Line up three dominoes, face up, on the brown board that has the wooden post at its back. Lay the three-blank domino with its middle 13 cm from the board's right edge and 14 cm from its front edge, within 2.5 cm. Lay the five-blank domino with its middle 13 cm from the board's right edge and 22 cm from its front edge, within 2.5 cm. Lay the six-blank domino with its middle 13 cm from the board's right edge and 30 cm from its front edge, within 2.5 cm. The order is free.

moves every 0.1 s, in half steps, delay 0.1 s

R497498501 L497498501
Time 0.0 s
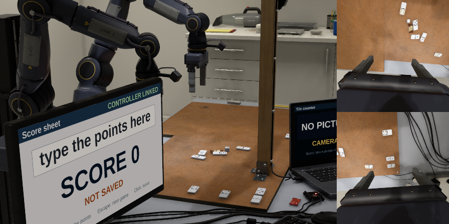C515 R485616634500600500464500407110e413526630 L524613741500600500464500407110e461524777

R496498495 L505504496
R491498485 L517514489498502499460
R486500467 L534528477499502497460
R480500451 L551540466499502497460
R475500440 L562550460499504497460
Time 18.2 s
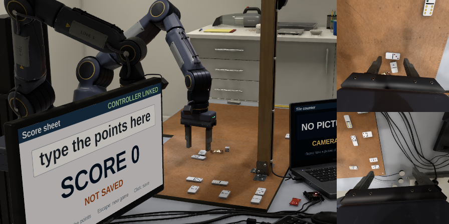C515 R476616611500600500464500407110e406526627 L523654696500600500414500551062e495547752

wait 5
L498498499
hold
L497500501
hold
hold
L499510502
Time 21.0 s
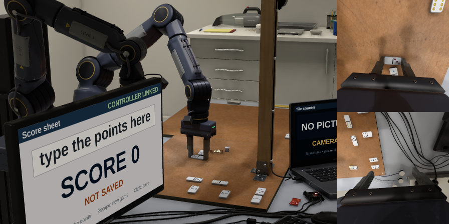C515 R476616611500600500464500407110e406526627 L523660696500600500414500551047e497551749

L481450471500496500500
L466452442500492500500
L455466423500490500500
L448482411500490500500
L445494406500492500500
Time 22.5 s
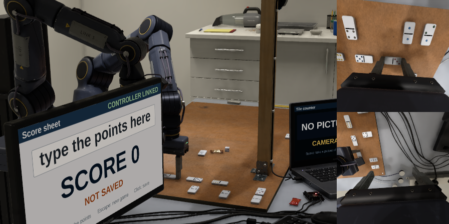C515 R476616611500600500464500407110e406526627 L499663653500600500407500536047e488558716

L499500502
L499500502500500500511
hold
hold
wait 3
L499496502
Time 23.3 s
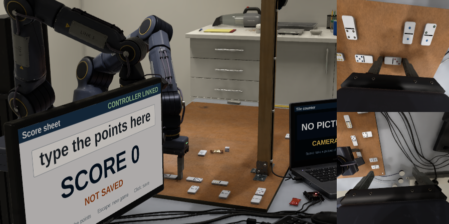C515 R476616611500600500464500407110e406526627 L499663653500600501407500536058e488558716

L499482502
L498462503498500499522
L497436505
L492418512
L481414528
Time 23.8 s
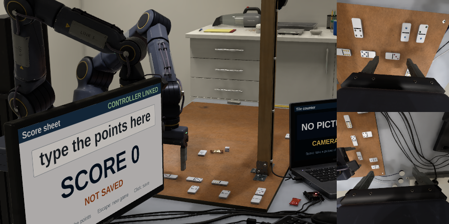C515 R476616611500600500464500407110e406526627 L498648655501600500407501536080e486551721

L470422545
L465440553
L465458553
L474476543
L483486530
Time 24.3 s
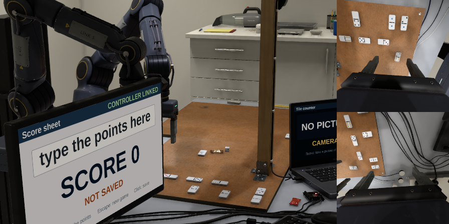C515 R476616611500600500464500407110e406526627 L490636666501600500407501536080e480538734

L491494513
hold
L499498502
hold
hold
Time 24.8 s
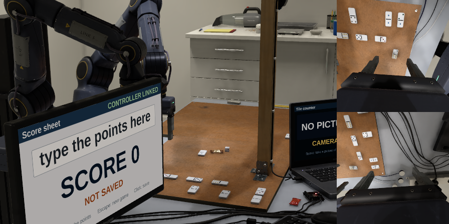C515 R476616611500600500464500407110e406526627 L489635668500600500407500536080e479537735

hold
hold
hold
hold
hold
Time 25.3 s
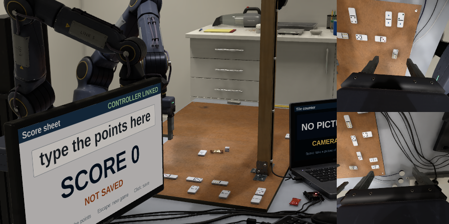C515 R476616611500600500464500407110e406526627 L489635668500600500407500536080e479537735

done
